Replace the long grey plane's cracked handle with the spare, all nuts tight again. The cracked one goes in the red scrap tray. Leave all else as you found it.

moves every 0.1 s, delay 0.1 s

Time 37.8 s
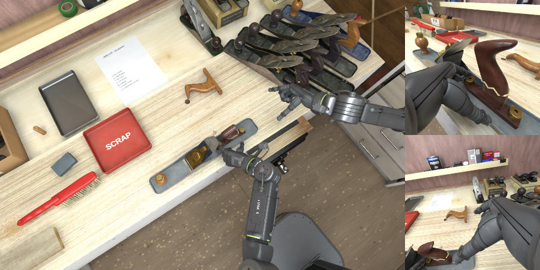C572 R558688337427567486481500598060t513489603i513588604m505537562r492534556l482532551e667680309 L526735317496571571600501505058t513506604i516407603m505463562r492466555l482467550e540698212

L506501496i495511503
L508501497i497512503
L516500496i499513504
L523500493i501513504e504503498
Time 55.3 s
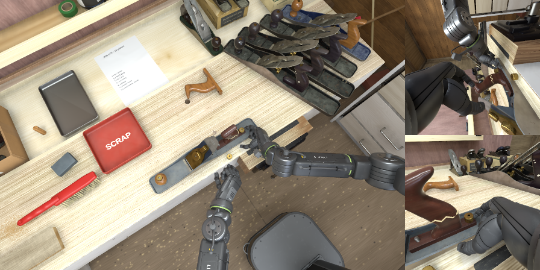C572 R539736325435575515522500598038t513506604i511575605m505537562r492534555l482532550e638698286 L518711288468555577418524448022t513485605i513437605m506463562r492466555l482467550e507664174

R492499500i502496500 L501499500
R493499499
R492499496i503493501
R492499495i503491501
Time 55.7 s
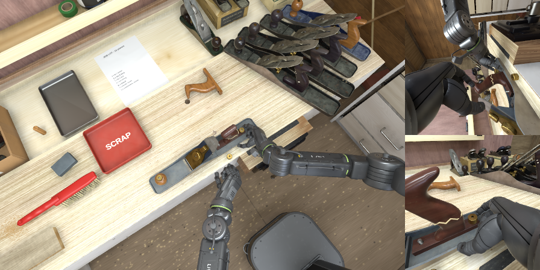C572 R537736325435575515522500597040t513505604i511579604m505537562r492534555l482532550e635697285 L518711289468556577418524448022t513485605i513437605m506463562r492466555l482467550e507664175

R489499497i502489501
R487498501i501486501
R493498508i501485501
R504498514i501487501
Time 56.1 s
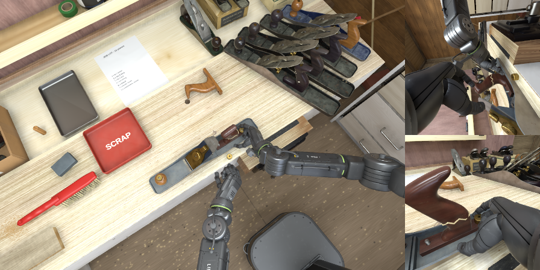C572 R533736325435575515522500598038t513505604i514575605m505537562r492534555l482532550e632696284 L518711289468556577418524448022t513485605i513437605m506463562r492466555l482467550e507664174

R518499513i500493500
R526499508i499501500
R526499496i499506500e525507506
R522499487i498507500
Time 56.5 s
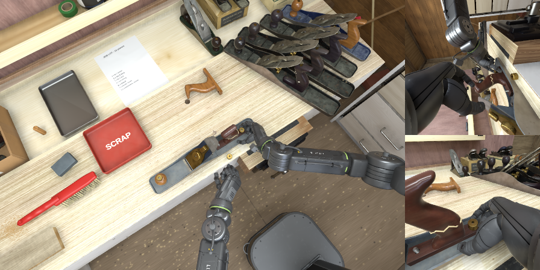C572 R538736329435575515522500598033t513506604i514567605m505537562r492534555l482532550e635697286 L518711288468556577418524448022t513485605i513437605m506463562r492466555l482467550e507664174

R513499486i499505500
hold
R502500497i500501500
hold
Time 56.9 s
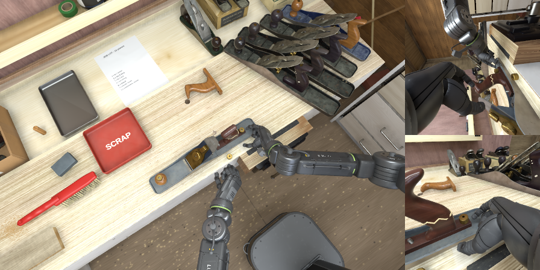C572 R542736325435575515522500598036t513506604i512573605m505537562r492534555l482532550e641699287 L518711288468555577418524448022t513485605i513437605m506463562r492466555l482467550e507664174

hold
hold
R502499499
R501499499
R497499497
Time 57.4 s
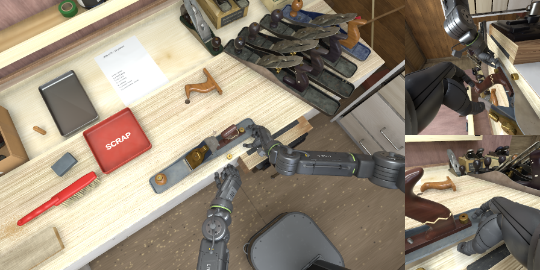C572 R543736325435575515522500598037t513505604i512573605m505537562r492534555l482532550e641699286 L518711288468555577418524448022t513485605i513437605m506463562r492466555l482467550e507664175

R492499496
R490499497
R490499500
R492499501
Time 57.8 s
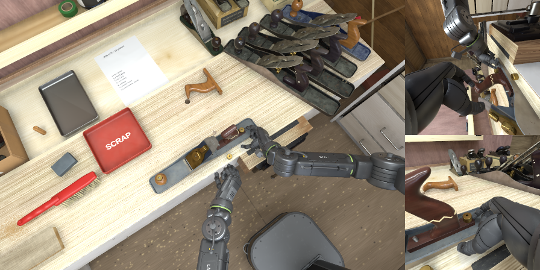C572 R540736324435575515522500598037t513505604i512574605m505537562r492534555l482532550e639699286 L518711288468556577418524448022t513485605i513437605m506463562r492466555l482467550e507664175

R492499500
R493499499i502497500
R493499499i503494501
R492499497
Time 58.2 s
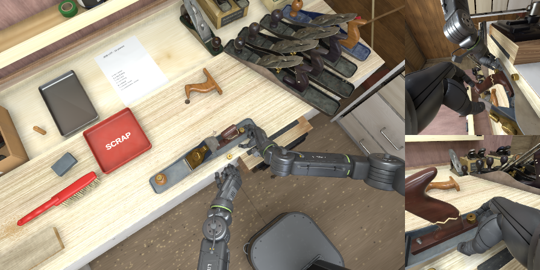C572 R538736325435575515522500597039t513505604i511578605m505537562r492534555l482532550e636698285 L518711289468556577418524448022t513485605i513437605m506463562r492466555l482467550e507664175

R491499496i503491501
R489499497i502489501
R488499501i502487501
R494498508i501486501
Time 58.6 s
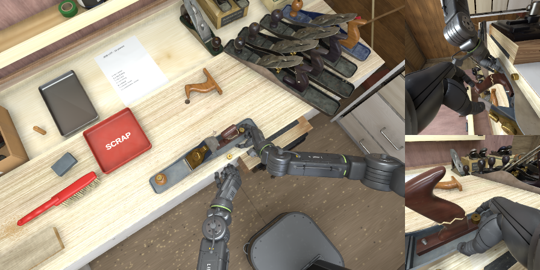C572 R535736325435575515522500598040t513505604i513580605m505537562r492534555l482532550e633697284 L518711289468556577418524448022t513485605i513437605m506463562r492466555l482467550e507664174

R505498514i500488500
R518499513i499494500
R526499507i499503500e524505510
R526499496i499507500
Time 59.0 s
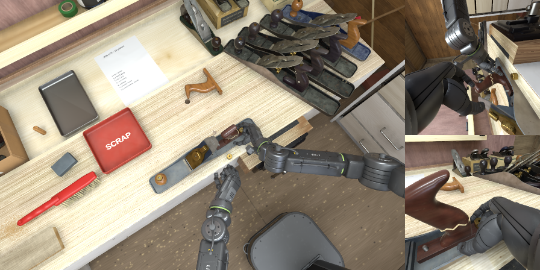C572 R535736328435575515522499598033t513506604i514566605m505537562r492534555l482532550e633696285 L517711288468555577418524448022t513485605i513437605m506463562r492466555l482467550e507664174

R521499487i499507500
R508500484
R497500487
R491500493
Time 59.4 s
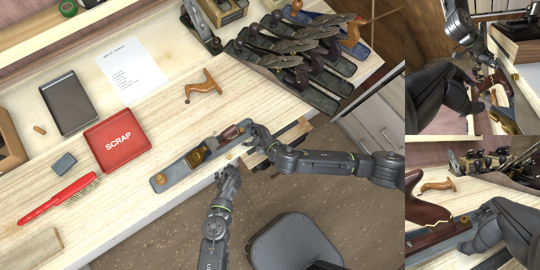C572 R542736326435575515522500598036t513506604i513573605m505537562r492534555l482532550e640699286 L518711288468555577418524448022t513485605i513437605m506463562r492466555l482467550e507664174

R490500499
R492499501i500499500
R492499501
R493499500i502496500
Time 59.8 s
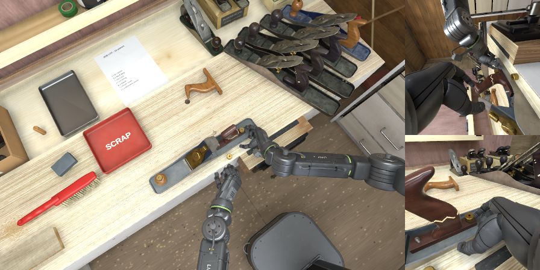C572 R539736325435575515522500598038t513506604i511576605m505537562r492534555l482532550e637698285 L518711288468555577418524448022t513485605i513437605m506463562r492466555l482467550e507664175

R493499499i502494501
R492499496i503493501
R491499495i503491501
R488499497i503489501
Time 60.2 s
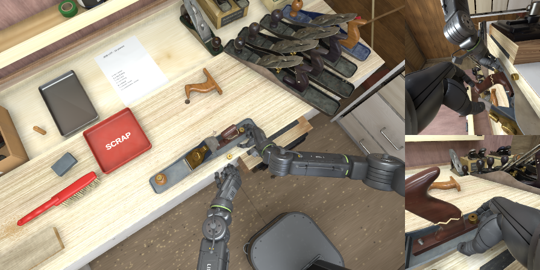C572 R537736325435575515522500597040t513505604i512580604m505537562r492534555l482532550e635698285 L518711289468556577418524448022t513485605i513437605m506463562r492466555l482467550e507664175

R487498501i502487501
R494498508i501486501
R505498514i500488500
R518499513i499494500e515500511
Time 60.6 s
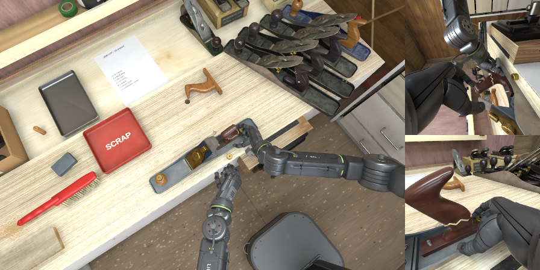C572 R533736326435575515522500598036t513505604i515571605m505537562r492534555l482532550e631696284 L518711288468556577418524448022t513485605i513437605m506463562r492466555l482467550e507664174

R526499508i499500500
R526499496i499506500
R520499486i499507500
R508499484
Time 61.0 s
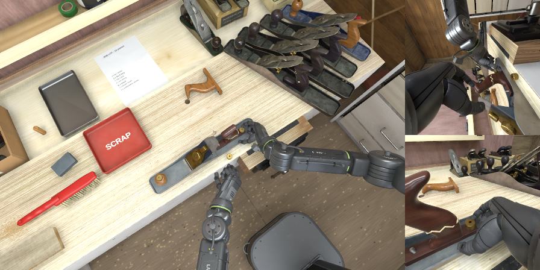C572 R540736329435575515522500598034t513506604i513567605m505537562r492534555l482532550e638697287 L518711288468556577418524448022t513485605i513437605m506463562r492466555l482467550e507664174

R497500487
R491500494
R490500499
R492499501
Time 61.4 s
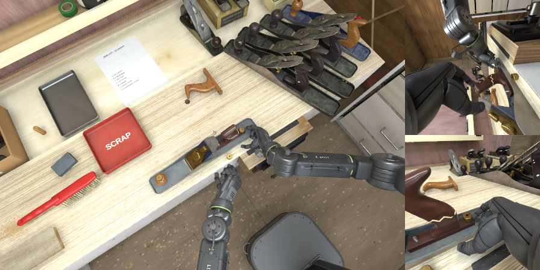C572 R540736324435575515522500598037t513506604i512574605m505537562r492534555l482532550e639699285 L518711288468555577418524448022t513485605i513437605m506463562r492466555l482467550e507664174

R492499500
R493499500
R492499499i502495501
R492499497i502493501
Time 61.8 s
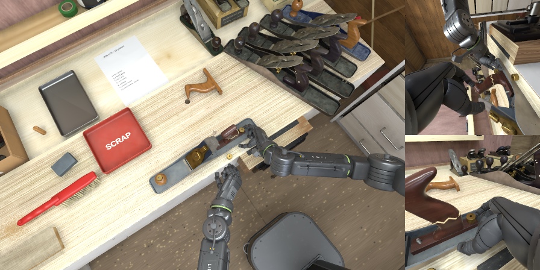C572 R538736325435575515522500597039t513506604i511578605m505537562r492534555l482532550e636698285 L518711289468556577418524448022t513485605i513437605m506463562r492466555l482467550e507664175

R491499495i503491501
R489499497i503489501
R487498501i502487501
R494498508i501486501
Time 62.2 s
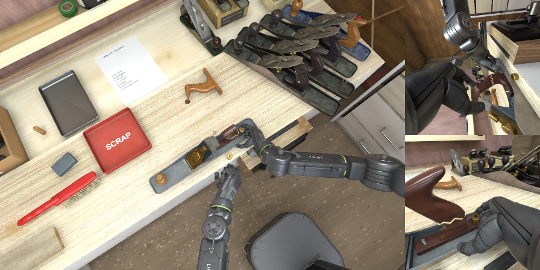C572 R535736325435575515522500597040t513505604i513580605m505537562r492534555l482532550e633697284 L518711289468556577418524448022t513485605i513437605m506463562r492466555l482467550e507664174

R505498514i500488500e502494509
R518499513
R526499507i499498500
R526500496i499505500
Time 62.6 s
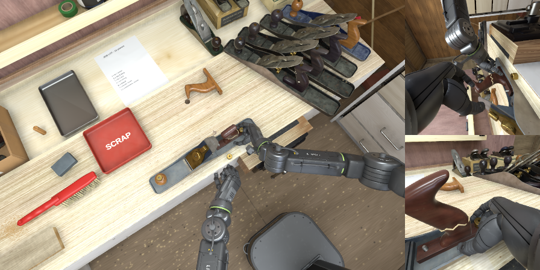C572 R535736328435575515522499598033t513506604i514566605m505537562r492534555l482532550e633696286 L517711288468555577418524448022t513485605i513437605m506463562r492466555l482467550e507664174

R520499486i499507500
R508499484
R497499487
R491500494
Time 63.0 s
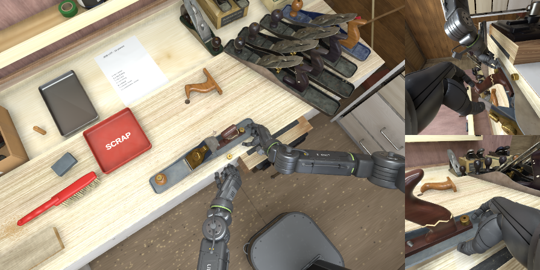C572 R542736326435575515522500598036t513506604i513572605m505537562r492534555l482532550e640699286 L518711288468555577418524448022t513485605i513437605m506463562r492466555l482467550e507664174

R490500499
R492499501
R492499501
R492499500
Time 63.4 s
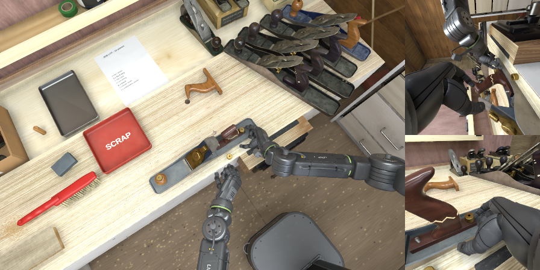C572 R539736325435575515522500597038t513506604i511576605m505537562r492534555l482532550e637698285 L518711288468555577418524448022t513485605i513437605m506463562r492466555l482467550e507664175

R492499498i502495501
R492499496
R492499495i502491501
R489499498i502489501
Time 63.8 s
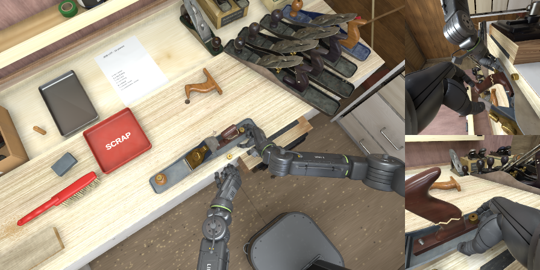C572 R537736325435575515522500597040t513505604i512580604m505537562r492534555l482532550e635698284 L518711289468556577418524448022t513485605i513437605m506463562r492466555l482467550e507664175

R487499501i502487501
R493499508i502486501
R504498513i501487501e502494509
R517499513
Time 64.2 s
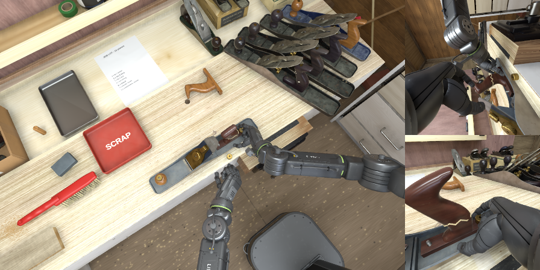C572 R533736326435575515522500598036t513505604i514572605m505537562r492534555l482532550e631696284 L518711288468556577418524448022t513485605i513437605m506463562r492466555l482467550e507664174

R526499508
R526500496i499505500
R522499487i499507500
R513499486i499507500
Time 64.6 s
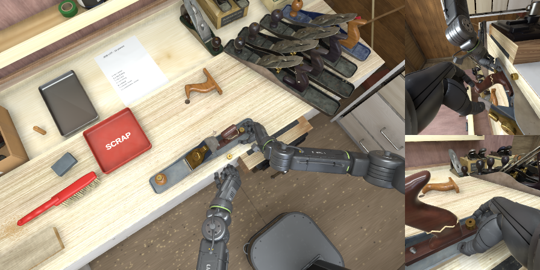C572 R538736329435575515522500598033t513506604i514566606m505537562r492534555l482532550e638697287 L518711288468556577418524448022t513485605i513437605m506463562r492466555l482467550e507664174

hold
hold
hold
hold
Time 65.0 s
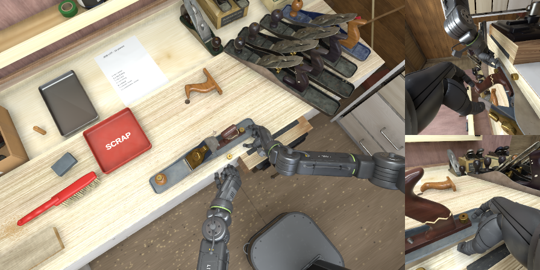C572 R542736325435575515522500598036t513506604i513573606m505537562r492534555l482532550e641699286 L518711288468555577418524448022t513485605i513437605m506463562r492466555l482467550e507664174

hold
R497499497
R492499495
R489499496
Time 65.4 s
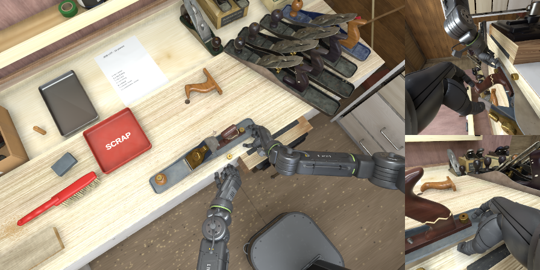C572 R542736325435575515522500598036t513506604i513573606m505537562r492534555l482532550e641699286 L518711288468555577418524448022t513485605i513437605m506463562r492466555l482467550e507664174

R490499500
R492499501
R492499500
R493499499i502496500
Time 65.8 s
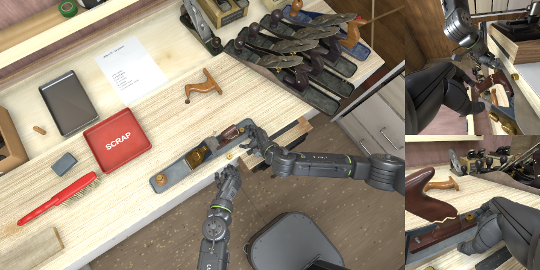C572 R539736325435575515522500598038t513506604i511577605m505537562r492534555l482532550e637698285 L518711288468555577418524448022t513485605i513437605m506463562r492466555l482467550e507664175

R493499498i502494500
R493499497i502492500
R492499496i502490501
R489499498i502488501
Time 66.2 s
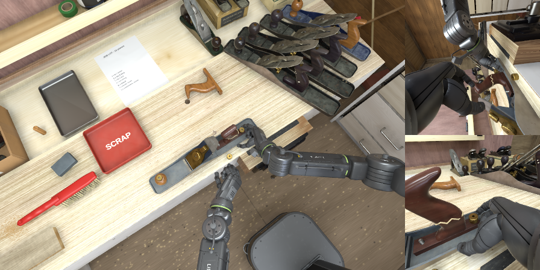C572 R537736325435575515522500597040t513505604i512580604m505537562r492534555l482532550e635698284 L518711289468556577418524448022t513485605i513437605m506463562r492466555l482467550e507664175

R487499501i502486501
R494499508i502485501
R505499513i501487501e502494509
R518499513
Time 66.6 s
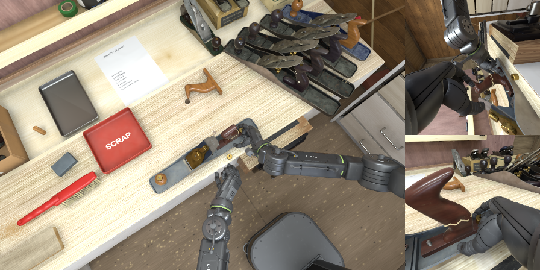C572 R533736326435575515522500598036t513505604i514571605m505537562r492534555l482532550e631696284 L518711288468555577418524448022t513485605i513437605m506463562r492466555l482467550e507664174

R526499508i499498500
R526499496i499505500
R521499486i498507500
R508499483i499507500
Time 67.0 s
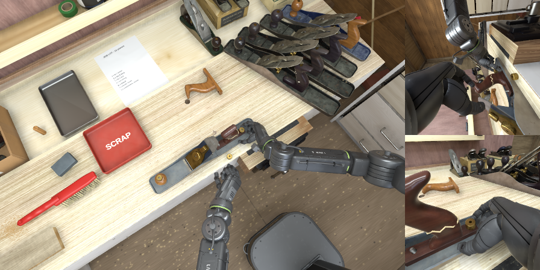C572 R539736329435575515522500598033t513506604i514566605m505537562r492534555l482532550e638697287 L518711288468556577418524448022t513485605i513437605m506463562r492466555l482467550e507664174

R497500487
R491500494
R490500500
R492499501
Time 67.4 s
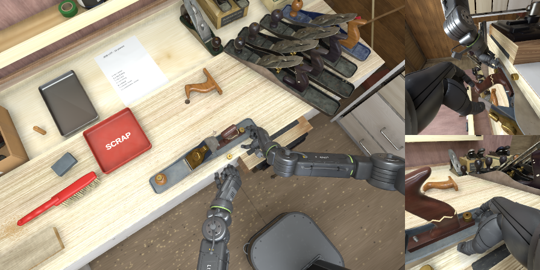C572 R540736324435575515522500598037t513506604i512573605m505537562r492534555l482532550e639699285 L518711288468555577418524448022t513485605i513437605m506463562r492466555l482467550e507664174

R492499500
R492499499
R492499499i502495501
R492499497i503493501
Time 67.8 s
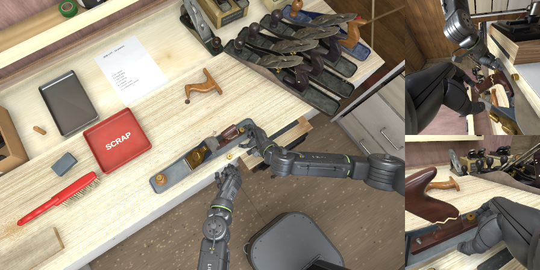C572 R538736325435575515522500597039t513506604i511578605m505537562r492534555l482532550e636698285 L518711289468556577418524448022t513485605i513437605m506463562r492466555l482467550e507664175

R492499496i503491501
R489499497i503489501
R487498501i502487501
R493498508i501486501
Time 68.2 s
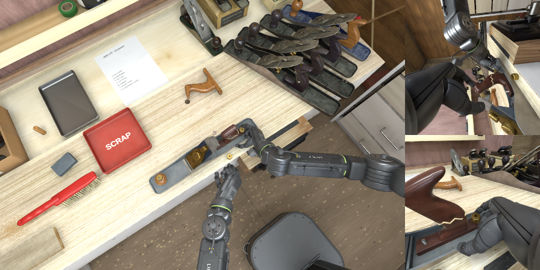C572 R535736325435575515522500597040t513505604i513580605m505537562r492534555l482532550e633697284 L518711289468556577418524448022t513485605i513437605m506463562r492466555l482467550e507664174

R505498514i500487500
R517499513e515500511
R526500507i499499500
R526500496i499506500
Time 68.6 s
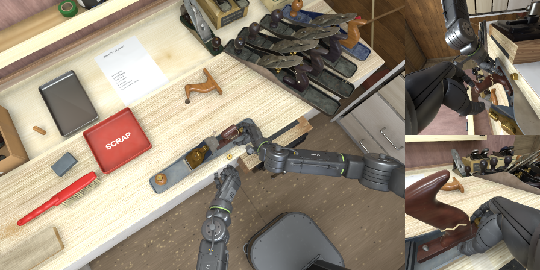C572 R535736328435575515522499598033t513506604i514565605m505537562r492534555l482532550e633696285 L517711288468555577418524448022t513485605i513437605m506463562r492466555l482467550e507664174

R521500486i498508500
R508499484
R497499487
R491499494i500501500
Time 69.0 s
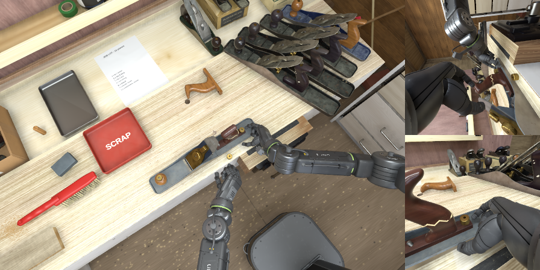C572 R542736326435575515522500598036t513506604i512572605m505537562r492534555l482532550e640699286 L518711288468555577418524448022t513485605i513437605m506463562r492466555l482467550e507664174

R490500499
R492499501
R492499501
R493499500i502496501
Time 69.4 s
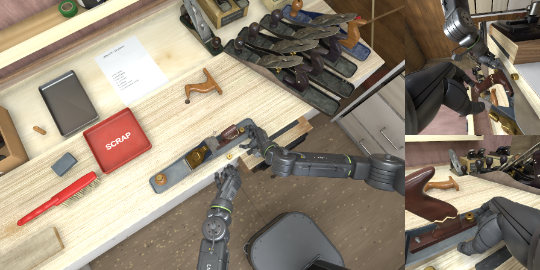C572 R539736325435575515522500598038t513505604i511576605m505537562r492534555l482532550e637698285 L518711288468555577418524448022t513485605i513437605m506463562r492466555l482467550e507664175

R493499499i503494501
R492499496i503493501
R491499495i503491501
R488499497i502489501
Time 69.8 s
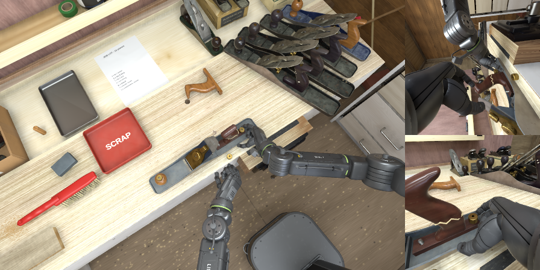C572 R537736325435575515522500597040t513505604i512579605m505537562r492534555l482532550e635698284 L518711289468556577418524448022t513485605i513437605m506463562r492466555l482467550e507664175

R487498501i502487501
R494498508i501486501
R505499514i500488501
R517500513i499493500e515500511
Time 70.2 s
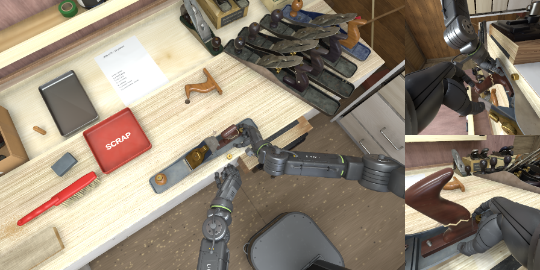C572 R533736326435575515522500598036t513505604i515571605m505537562r492534555l482532550e631696284 L518711288468555577418524448022t513485605i513437605m506463562r492466555l482467550e507664174

R525500508i499498500
R526499496i499504500
R521499486i499507500
R509499483i499507500
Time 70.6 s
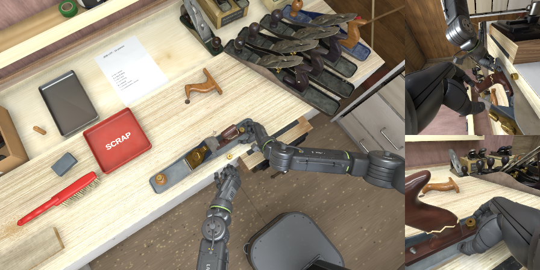C572 R539736329435575515522500598033t513506604i514566606m505537562r492534555l482532550e637697287 L518711288468556577418524448022t513485605i513437605m506463562r492466555l482467550e507664174

R497499487
R491500494
R490500500
R492499501
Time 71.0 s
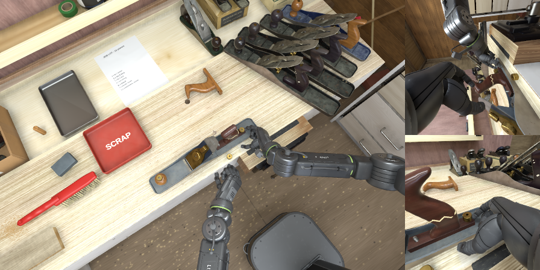C572 R540736324435575515522500598037t513506604i512574606m505537562r492534555l482532550e639699285 L518711288468555577418524448022t513485605i513437605m506463562r492466555l482467550e507664174

R492499500
R492499499i502496500
R492499499i502494500
R492499497i503492500
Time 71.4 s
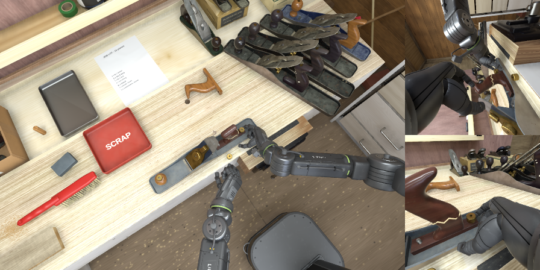C572 R538736325435575515522500597039t513506604i511578605m505537562r492534555l482532550e636698285 L518711289468556577418524448022t513485605i513437605m506463562r492466555l482467550e507664175

R492499496i503490501
R489499497i503488501
R487498501i502487501
R494498508i501486501
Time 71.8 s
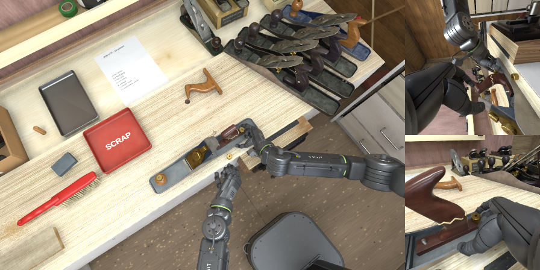C572 R535736325435575515522500597040t513505604i513579604m505537562r492534555l482532550e633697284 L518711289468556577418524448022t513485605i513437605m506463562r492466555l482467550e507664174

R504499513i500488501
R516500513e515499511
R525500508i499498500
R527499496i499503500
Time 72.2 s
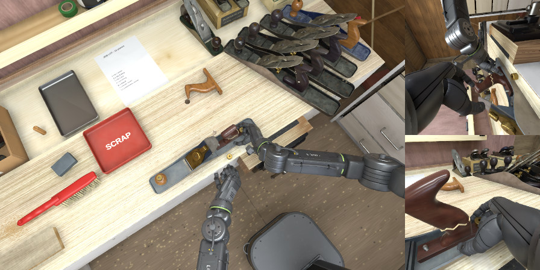C572 R535736328435575515522499598033t513506604i514566606m505537562r492534555l482532550e633696285 L517711288468555577418524448022t513485605i513437605m506463562r492466555l482467550e507664174

R522499487i498506500
R514499486i499507500
hold
hold
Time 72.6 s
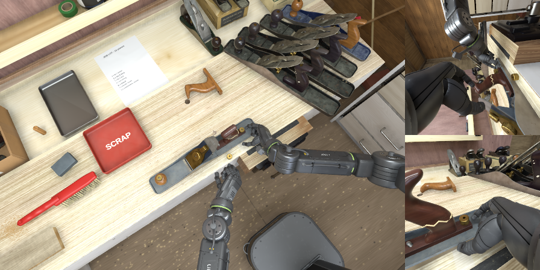C572 R542736326435575515522500598035t513506604i513571606m505537562r492534555l482532550e641699286 L518711288468555577418524448022t513485605i513437605m506463562r492466555l482467550e507664174

hold
hold
hold
R497499497
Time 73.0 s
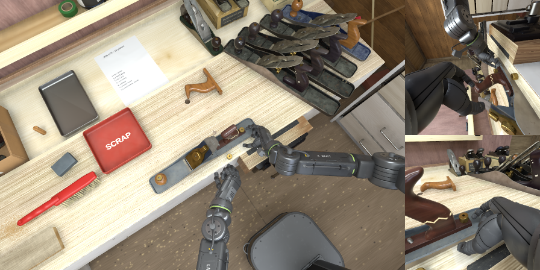C572 R542736325435575515522500598036t513506604i513573605m505537562r492534555l482532550e641699286 L518711288468556577418524448022t513485605i513437605m506463562r492466555l482467550e507664175

R492499495
R489499496
R490499499
R491499501
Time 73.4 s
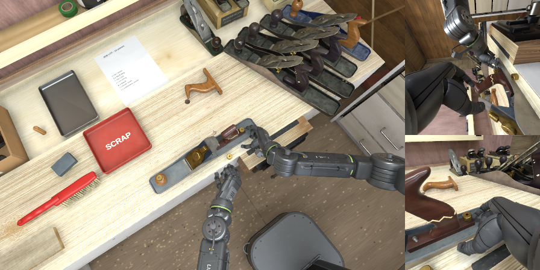C572 R540736324435575515522500598037t513506604i512573605m505537562r492534555l482532550e639699285 L518711288468555577418524448022t513485605i513437605m506463562r492466555l482467550e507664174

R492499501
R493499500i502496500
R493499498i502494501
R493499496i502493501
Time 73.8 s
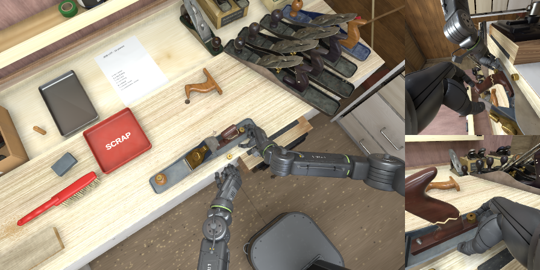C572 R538736325435575515522500597039t513506604i511578605m505537562r492534555l482532550e636698285 L518711289468556577418524448022t513485605i513437605m506463562r492466555l482467550e507664175

R492499495i503491501
R489499497i503488501
R487499501i502486501
R493498508i501485501
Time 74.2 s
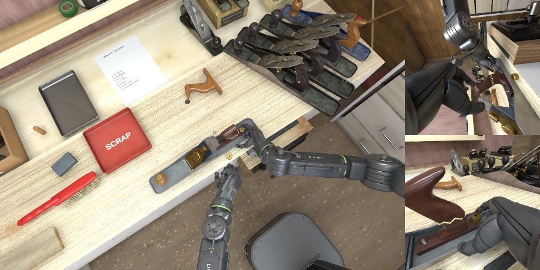C572 R535736325435575515522500597040t513505604i513580604m505537562r492534555l482532550e633697284 L518711289468556577418524448022t513485605i513437605m506463562r492466555l482467550e507664174

R504499513500499500500
R516500513i499492500e515500511
R525500508i499497500e524504511
R527500496i499502500
